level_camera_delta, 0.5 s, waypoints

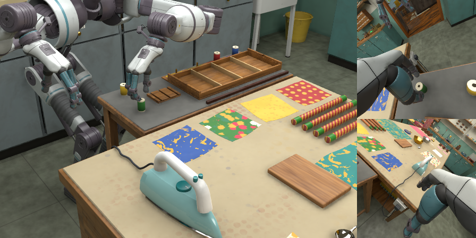R -356 620 1189, 0 100 0, 80 0 -60, 119, tips 21 -14 152, 30 130 154, 6 130 155. L -136 732 1426, 0 100 0, 53 0 85, 46, tips 21 -25 153, 30 -91 155, 5 -91 155. Base. Camera 808, 0 51 86, 100 0 0

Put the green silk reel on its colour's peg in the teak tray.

R500500500 L499528497500500500501t500500500i500501500m500500500 B500500500
